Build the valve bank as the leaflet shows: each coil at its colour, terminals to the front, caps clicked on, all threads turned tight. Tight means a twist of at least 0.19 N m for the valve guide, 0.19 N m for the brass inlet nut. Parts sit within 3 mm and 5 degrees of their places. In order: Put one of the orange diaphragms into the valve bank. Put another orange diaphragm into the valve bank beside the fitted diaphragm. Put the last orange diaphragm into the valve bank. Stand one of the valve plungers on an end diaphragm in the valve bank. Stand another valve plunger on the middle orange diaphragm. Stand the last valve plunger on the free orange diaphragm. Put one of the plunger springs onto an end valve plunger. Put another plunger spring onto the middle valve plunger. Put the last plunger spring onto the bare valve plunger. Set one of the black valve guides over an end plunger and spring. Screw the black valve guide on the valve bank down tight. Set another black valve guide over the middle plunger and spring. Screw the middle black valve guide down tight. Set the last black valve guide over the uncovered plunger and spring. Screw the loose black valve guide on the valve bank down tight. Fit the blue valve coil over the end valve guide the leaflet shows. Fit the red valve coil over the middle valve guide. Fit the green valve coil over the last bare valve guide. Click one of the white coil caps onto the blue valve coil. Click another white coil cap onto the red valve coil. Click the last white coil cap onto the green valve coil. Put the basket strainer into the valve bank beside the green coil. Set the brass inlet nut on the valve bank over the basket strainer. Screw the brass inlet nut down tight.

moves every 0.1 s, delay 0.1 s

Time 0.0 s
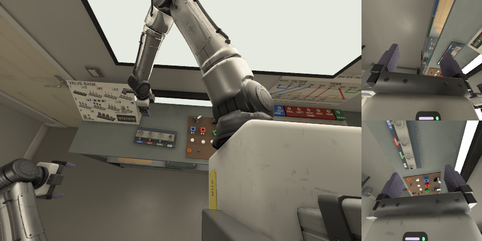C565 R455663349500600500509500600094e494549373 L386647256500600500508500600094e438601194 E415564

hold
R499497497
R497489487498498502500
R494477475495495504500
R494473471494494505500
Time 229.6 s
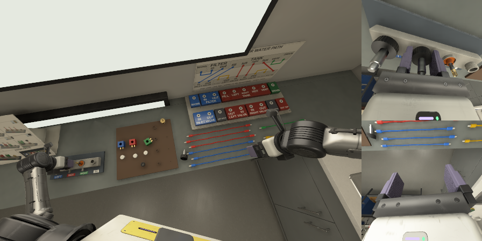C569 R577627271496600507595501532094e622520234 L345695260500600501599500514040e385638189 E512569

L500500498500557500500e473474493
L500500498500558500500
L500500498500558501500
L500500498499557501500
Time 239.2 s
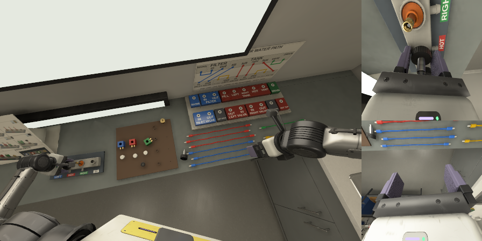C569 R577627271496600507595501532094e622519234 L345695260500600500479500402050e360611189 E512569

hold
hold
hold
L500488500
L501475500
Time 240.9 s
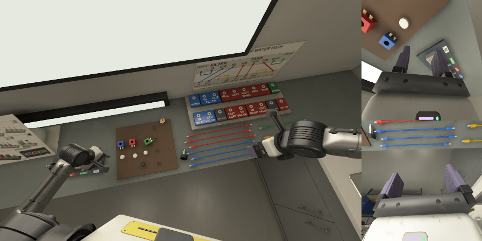C569 R577627271496600507595501532094e622519234 L399682265508600499435505424051e366621191 E512569

L567505507499519496500e519530533
L567505507499518497500e524532534
L567506507499518497500e530532535
L566505507498519496500e535532535
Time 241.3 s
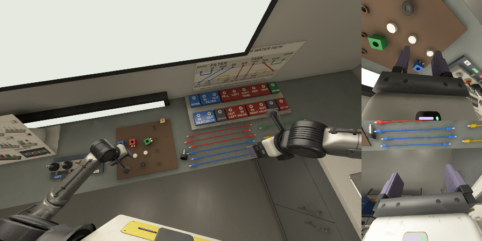C569 R577627271496600507595501532094e622519235 L430684268512599495416507446051e374633204 E512569

L566505507498519496500e539530534
L566505507498518497500e543528535
L567505507498518497500e546525535
L565505507498518497500e548521534
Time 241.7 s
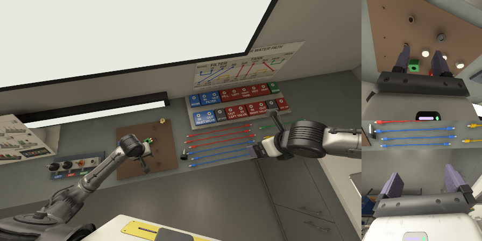C569 R577627271496600507595501532094e622519235 L458686271514598488405510470051e390646219 E512569

L565505506498518497500e551517534
L565505507498518498500e552513533
L564506507497518498500e553509532
L559506506497517498500e550505528
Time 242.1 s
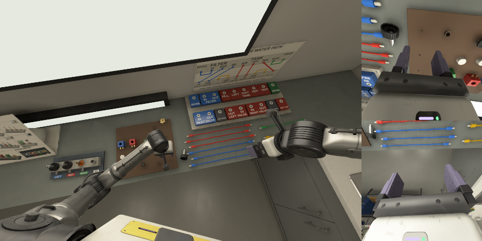C569 R577627271496600507595501532094e622519235 L485689274513597482401512495051e411653233 E512569

L545506503498511498500
L532506502500505499500
L518505501
L510503501500501500500
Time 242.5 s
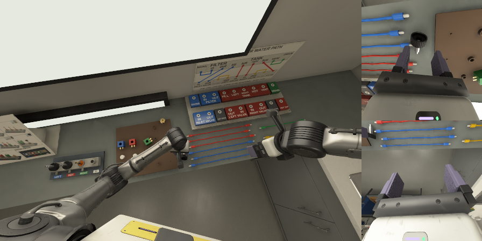C569 R577627271496600507595501532094e622519234 L502691275512597478401514509051e428654241 E512569

hold
hold
hold
hold
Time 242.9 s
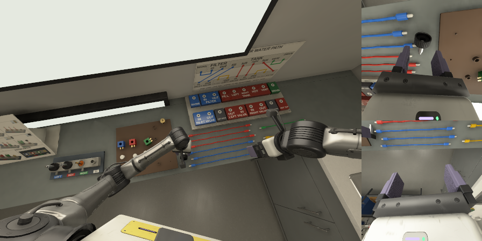C569 R577627271496600507595501532094e622519234 L504692275512597477401514510051e430654242 E512569

hold
L500501499
L500504499
L501506498
L501506499
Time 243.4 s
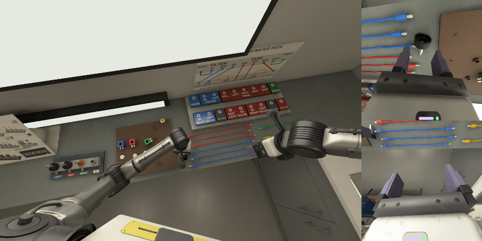C569 R577627271496600507595501532094e622519234 L504693275512597477401514510051e430654242 E512569

L501505498
L500505499
L501506498
L501506499
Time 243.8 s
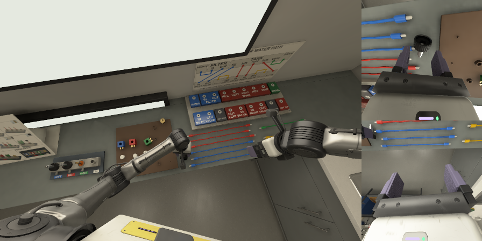C569 R577627271496600507595501532094e622519234 L504695274512597477401514510051e430654241 E512569

L501506499
L500506499
L500505498
L501505498
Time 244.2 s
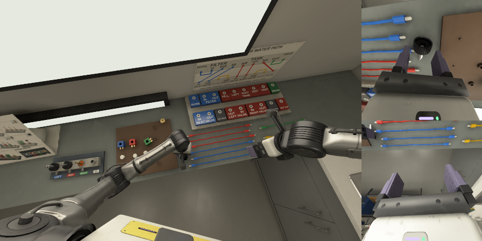C569 R577627271496600507595501532094e622519234 L505697274512597477401514510051e430655241 E512569

L501506499
L501506499
L500506499
L501506498
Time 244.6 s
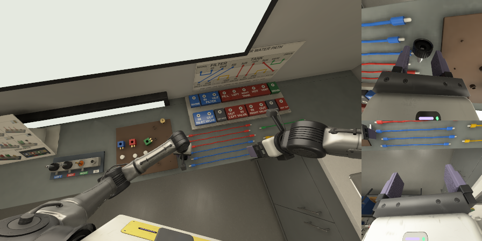C569 R577627271496600507595501532094e622519234 L505700273512597477401514510051e430655241 E512569

L501506498
L501506498
L500506499
L500504499
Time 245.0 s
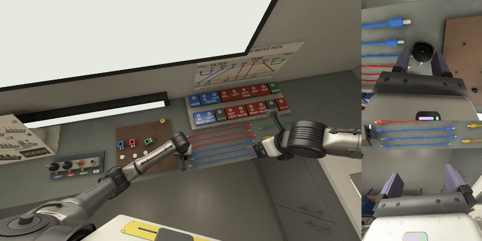C569 R577627271496600507595501532094e622519234 L505702273512597477401514510051e430655240 E512569

hold
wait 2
L500500500500499500460
L500500500500499500460
L500500500500500500460
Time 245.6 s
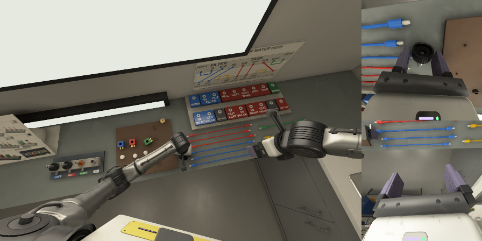C569 R577627271496600507595501532094e622519234 L505703272512597477401514509051e430655240 E512569

hold
L500500500500500500460
L500500500500500500490
L500500500500500500490
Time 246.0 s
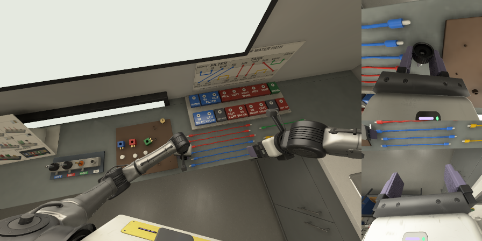C569 R577627271496600507595501532094e622519234 L505703272512597477401514509040e430655240 E512569

L500500500500500500490
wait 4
L498488500e499501498
L494476500502500500500e494500497
L478470499509499500500e474499491
L459471499516497500500e453497484
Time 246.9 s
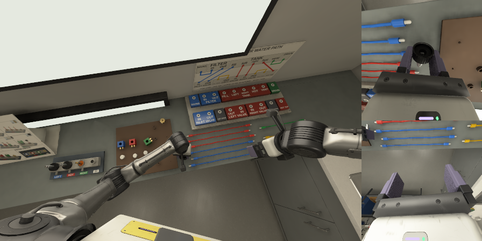C569 R577626271496600507595501532094e622519234 L504697272512597480401514509040e429655239 E512569

L443477497522495500500e436492476
L436483497525495500500e428485471
L432489496527495500500e425477466
L431492497527495501500e427470464
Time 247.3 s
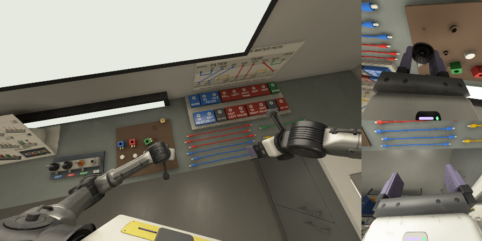C569 R577627271496600507595501532094e622520234 L480688272513598512401512507040e406652231 E512569

L431492497527495501500e431462463
L432491497527495502500e436455463
L431491496527495502500e442450463
L431491496527495502500
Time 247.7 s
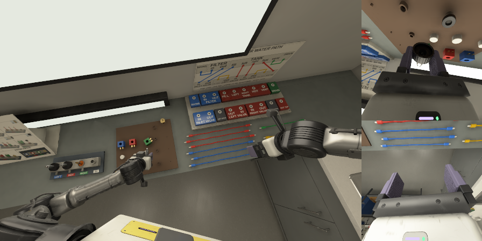C569 R577627271496600507595501532094e622519234 L452684271509587549400508504040e377637216 E512569

L431490496527495502500
L431489495527495503500
L432490495527495503500
L431490494527495503500
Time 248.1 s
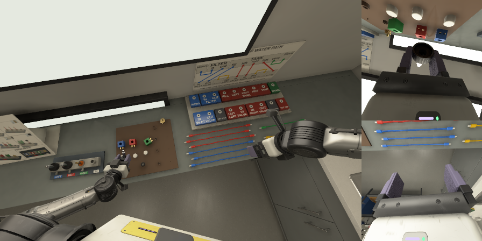C569 R577627271496600507595501532094e622519234 L424680269503562578400505500040e359615202 E512569

L430490494527494503500
L429489494527494504500e494477483
L429489493528494504500e496484491
L429489493528494504500e499493494
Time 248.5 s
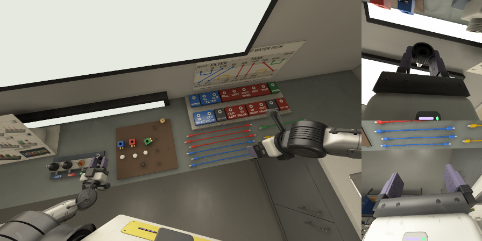C569 R577626271496600507595501532094e622519234 L396675267496529596400502495040e353601193 E512569

L432493492527494504500e504504493
L436497492525494504500
L451502494517495503500
L468507496509496502500
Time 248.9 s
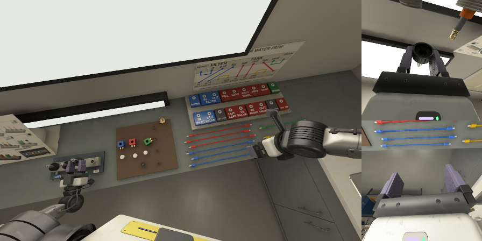C569 R577627271496600507595501532094e622519234 L369673264490494599401500490040e354600191 E512569

L482508498505497501500
L490506499
L494503499
hold
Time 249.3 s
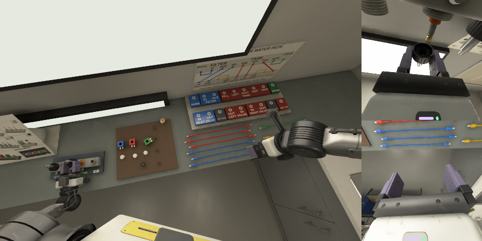C569 R577627271496600507595501532094e622519234 L362676263487488598401500487040e356605190 E512569

L499501500
hold
hold
hold
L500505500
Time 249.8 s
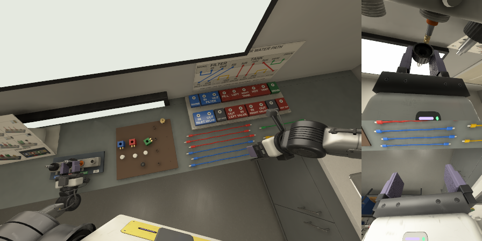C569 R577627271496600507595501532094e622519234 L362676263487488598401500487040e356605190 E512569

L500511500500500499500
L500514500
L500514501
L500513500
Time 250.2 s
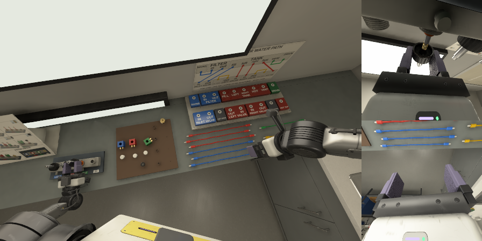C569 R577627271496600507595501532094e622519234 L362680263487488598401501487040e358608191 E512569

L500511500
L500507500
L499504500
L499503500
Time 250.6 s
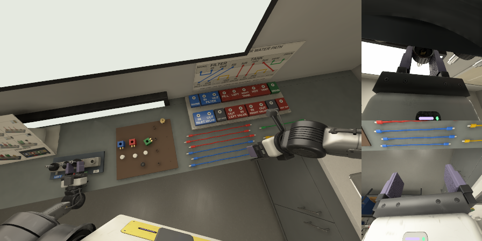C569 R577627271496600507595501532094e622519234 L362684263487488598401501487040e360612191 E512569

L500502500500501500500
L501501500500507500500
L500501500500514500500
L499501501500518500500
